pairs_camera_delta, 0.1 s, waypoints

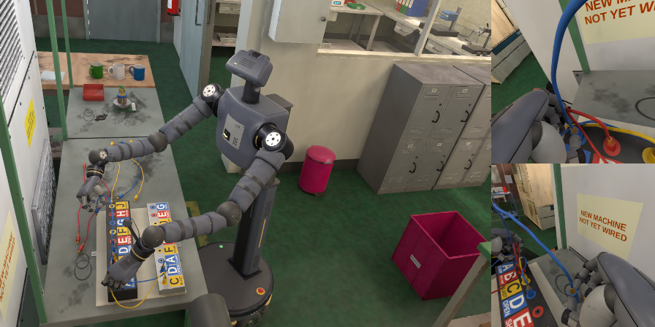R -562 182 1546, 36 93 8, -55 28 -78, 2, tips 18 33 107, 19 57 108, 7 45 62, -10 44 56, -22 42 50. L -446 399 1389, -37 67 64, 58 -38 73, 8, tips 18 -30 106, 18 -63 108, 7 -43 74, -10 -40 66, -21 -39 59. Base. Camera 1237, 14 -82 -55

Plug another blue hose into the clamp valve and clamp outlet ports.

R: position x=+0 y=-1 z=+1 rotation rx=-0.1 ry=+0.0 rz=+0.2 grip=-2 thumb thumb_x=+0 thumb_y=+11 thumb_z=-6 index index_x=+2 index_y=-11 index_z=-7 middle middle_x=+0 middle_y=+0 middle_z=+0 ring ring_x=+0 ring_y=+0 ring_z=+0 little little_x=+0 little_y=+0 little_z=+0 | L: position x=+1 y=-1 z=-3 rotation rx=-3.0 ry=+2.7 rz=-4.7 grip=+1 thumb thumb_x=+0 thumb_y=+0 thumb_z=+0 index index_x=+0 index_y=-1 index_z=+0 middle middle_x=+0 middle_y=+0 middle_z=-1 ring ring_x=+0 ring_y=+0 ring_z=+0 little little_x=+0 little_y=+0 little_z=+0 | base forward=+0 left=+0 turn_left=+0.0
